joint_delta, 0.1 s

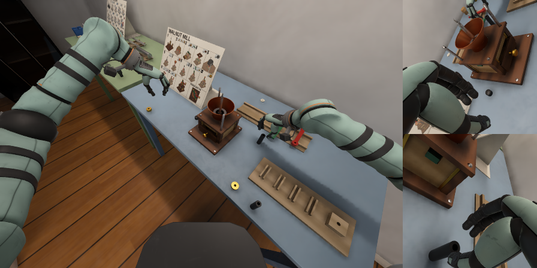R joints 38 69 -27 120 79 -77 50, 500 -257 83, 1 0 -100, 92 38 1, 34, tips 13 16 104, 18 63 105, 3 62 105. L joints 77 49 -37 73 130 -102 -12, 595 161 201, 0 0 -100, -17 98 0, 27, tips 13 -20 105, 17 -59 106, 3 -59 105. Torso joints 202. Base. Head 0 43. Camera 167 -1 513, 60 0 -80, 0 -100 0

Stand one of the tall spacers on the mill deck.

R485492494499473507502499t500500500 L500500500500500500500501t500499499 B500500500
